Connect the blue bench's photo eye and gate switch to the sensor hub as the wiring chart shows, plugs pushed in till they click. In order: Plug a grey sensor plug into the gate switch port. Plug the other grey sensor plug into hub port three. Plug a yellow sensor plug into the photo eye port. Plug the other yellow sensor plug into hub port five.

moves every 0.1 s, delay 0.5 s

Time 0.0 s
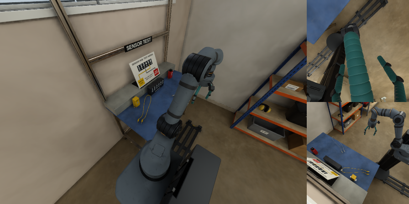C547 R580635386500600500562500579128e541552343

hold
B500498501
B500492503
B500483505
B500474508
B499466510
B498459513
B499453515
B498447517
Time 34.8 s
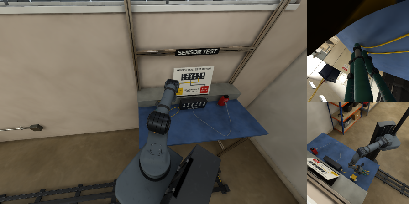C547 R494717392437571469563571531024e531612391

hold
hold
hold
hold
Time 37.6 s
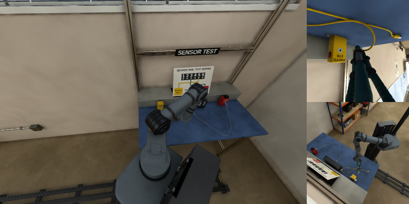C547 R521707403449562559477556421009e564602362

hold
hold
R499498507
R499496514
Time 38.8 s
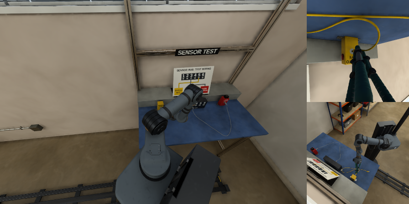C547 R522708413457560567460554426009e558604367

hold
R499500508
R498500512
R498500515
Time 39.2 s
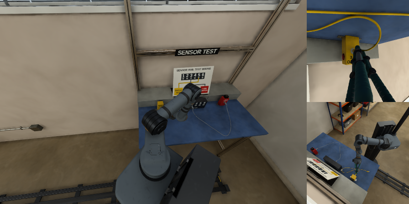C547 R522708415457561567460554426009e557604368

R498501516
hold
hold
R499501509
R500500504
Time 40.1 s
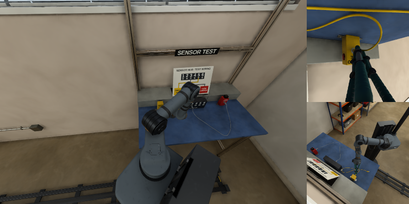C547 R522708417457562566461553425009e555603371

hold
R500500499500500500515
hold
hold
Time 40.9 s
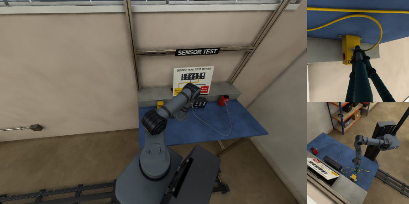C547 R522708415458560568460554426013e556604368

hold
R502492496500495499496
R503483492500490497500
R502481488501483495500
R498483486502477494500
R497489487503474493500
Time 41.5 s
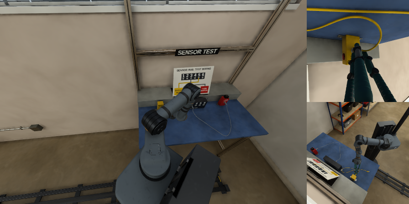C547 R522708415458560568460554426024e556604368

R495494488503474493500
R494497488504474493500
R493499489504474494500
R492501489505474495500
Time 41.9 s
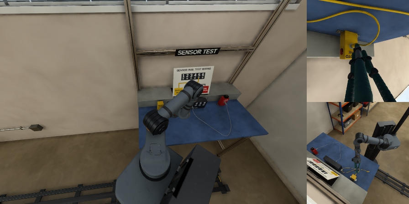C547 R523701412449562559478557421020e558595367

R491503490506474495500
R490504490506474495500
R490504490506475496500
R491505490507475497500
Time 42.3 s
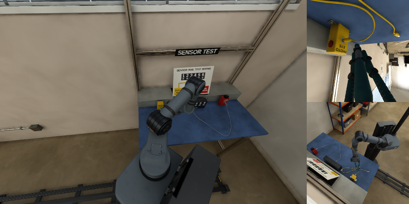C547 R521699406437566540516562423020e558592369

R491505490508474498500
R491506489508474498500
R490507489507475498500
R490508490507475499500
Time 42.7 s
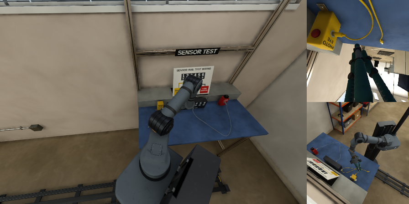C547 R516700401430569519548565441020e555593374

R490509491508475501500
R491510491508474502500
R492511491507475502500
R493513492507478502500
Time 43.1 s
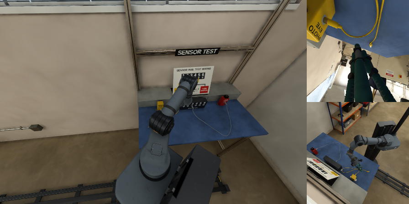C547 R513702397429570499568568472020e550596379

R493513494506481502500
R495511496504486501500
R497509498502491501500
R499505499501495501500
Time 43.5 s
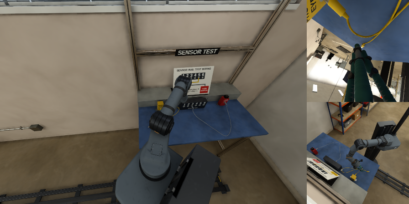C547 R509706393432571480571570508020e544602385

hold
hold
hold
R495502496500501499504
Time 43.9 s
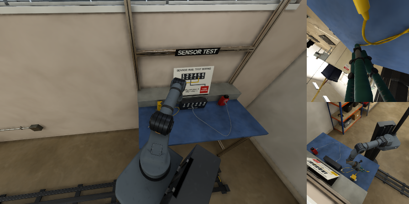C547 R506712390437571468564570531020e540608388

R490504491
R486507487
R486509485
R487511486
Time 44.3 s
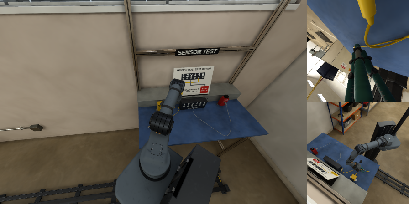C547 R506712390437571467562571533020e540609388

R489512489
R493510493
R496507497501500500476
R499506499
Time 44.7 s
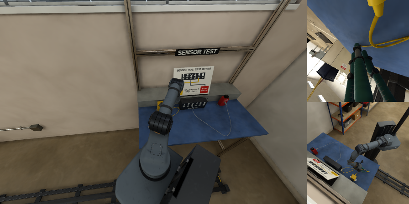C547 R502715386438571467563570533024e537608389

R500505500
hold
hold
hold
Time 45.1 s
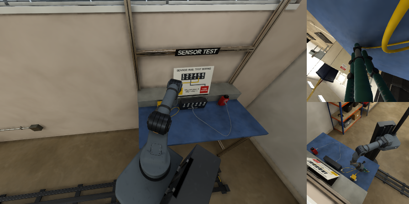C547 R497719382438571467563570533024e536611389

hold
hold
R503490501500505500500
R508479502501510500500
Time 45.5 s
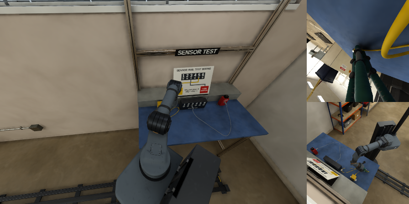C547 R497721382438571468563570533010e536612389

R522470503502517501500
R535468504502522502500
R546473506503524502500e553476468
R551480508503523501500
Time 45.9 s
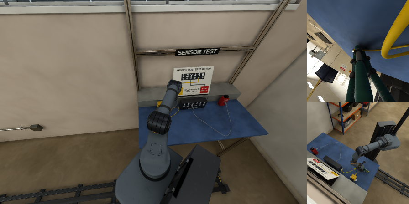C547 R497720382437571468563570533010e537610389

R555486509503523501500
R555490510503522501500
R555493510503522500500
R557495510503521499500
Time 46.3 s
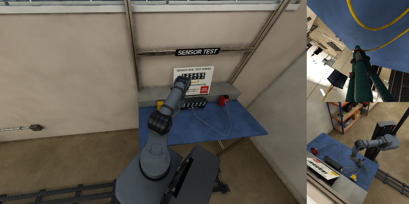C547 R509708383431572490570569516010e553596378

R558497510503521499500
R558499510503521499500
R558500511503521498500
R557500511502521498500
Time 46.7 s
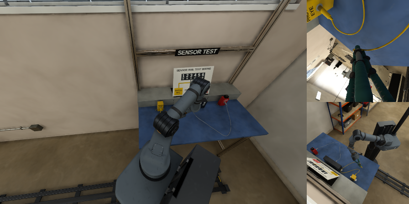C547 R532702387431571517571570495010e571593362

R557501511502521498500
R558502512502521498500
R559502513502521497500
R558502514502522497500
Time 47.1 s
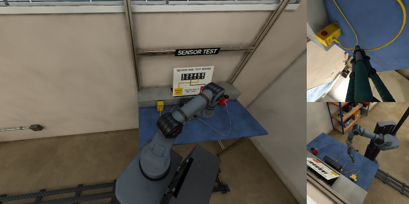C547 R558701391441571540567570476010e582595350

R557503515502523497500
R556504516502523496500
R555505519502523496500
R553506522501524496500
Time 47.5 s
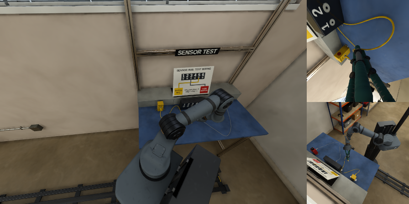C547 R583702396458570557558569458010e588598343

R545507524500523496500
R533508524500520496500e490511517
R519508521500515497500e488507516
R508507516500510498500e490507514
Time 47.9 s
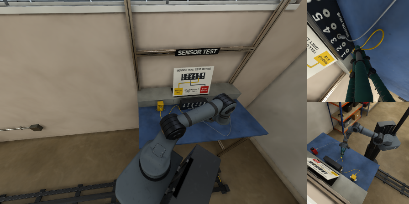C547 R608703402482570569544569442009e590603341

R501504509500505498500
R499501504
hold
hold
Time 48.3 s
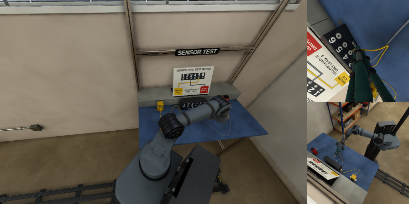C547 R626707411507569572528568432009e587609346

hold
hold
hold
hold
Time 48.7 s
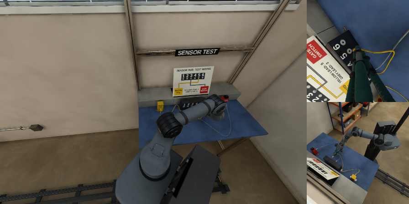C547 R627708414513569571524567430009e585610348

R499501507500497500500
R499501514499495500500
R499501515499496500500
R499500511500498500500
R499500508
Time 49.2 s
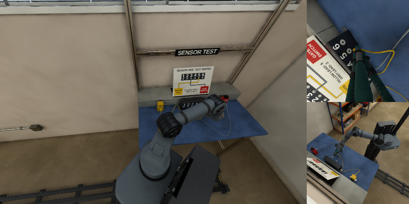C547 R627708415513569571525567430008e585610348

R499500506
R499500506
R498500508
R497501507
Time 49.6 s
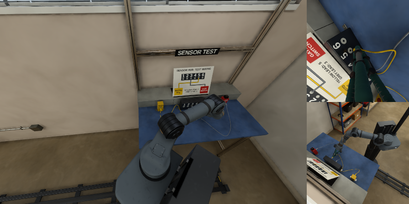C547 R626709420509570571528566431008e585612350

hold
hold
R496501508
R495501512
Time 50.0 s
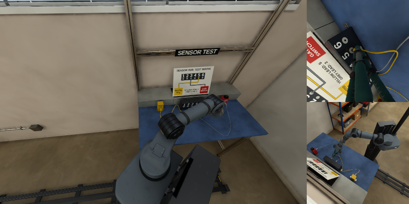C547 R626708422509570571528567431008e585612352

R494501515
R493501517
R493501516
R494500513
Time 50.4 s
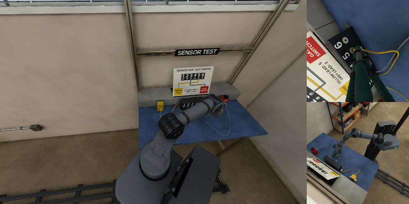C547 R626708423509570571528566431008e585612353

R496500508
R499500503
R499501501
R499501500
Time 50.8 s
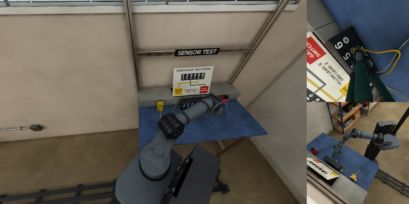C547 R626708424510571570528566430007e584612354

hold
R499500500
hold
hold
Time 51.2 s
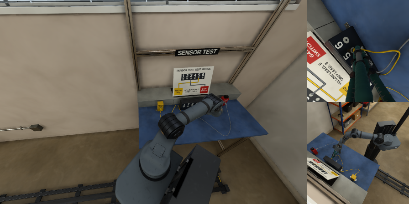C547 R626708423509570571528566431007e585613352

R499500499500499500516
hold
hold
hold
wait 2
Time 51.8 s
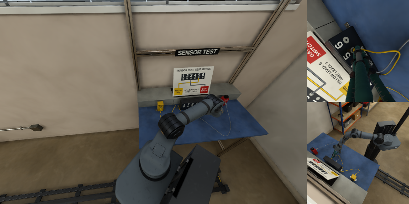C547 R626708423509570571528567431007e585613352

R500497499
R500489495
R500479489
R499468483
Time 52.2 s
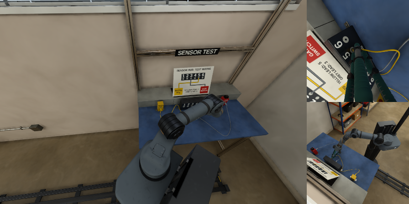C547 R626708423508570571529567431024e585613352

R500461479500500500540
R500459477
R501459476
R502460476
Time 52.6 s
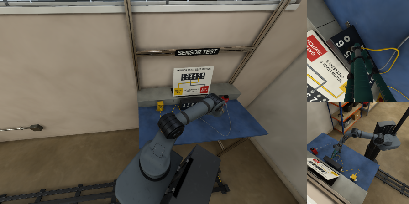C547 R626704421509570571529567431024e585608351

R502464477
R502473482
R501484490
R500493497
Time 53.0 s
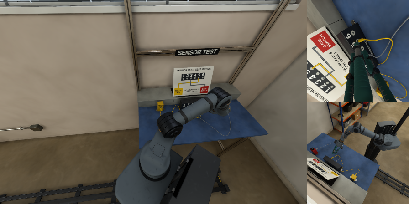C547 R626686411509570571529567431036e582591344

hold
hold
hold
R500500499
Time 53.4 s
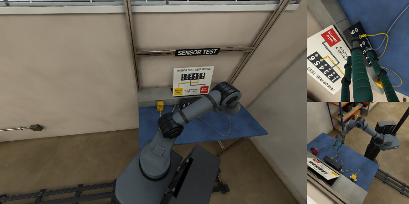C547 R627674404509570571529567431064e580581338

hold
hold
hold
hold
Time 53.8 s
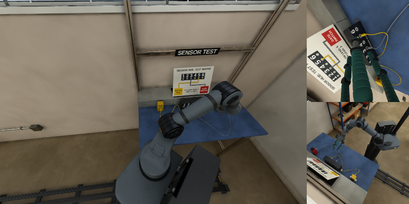C547 R627674403509570571529567431064e580580338

hold
hold
hold
hold
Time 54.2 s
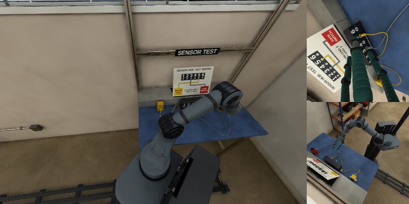C547 R627674403509570571529567431064e580580338

hold
hold
hold
hold
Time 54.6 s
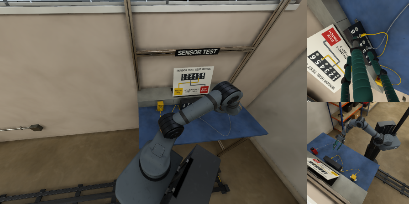C547 R627674403509570571529567431064e580580338

done
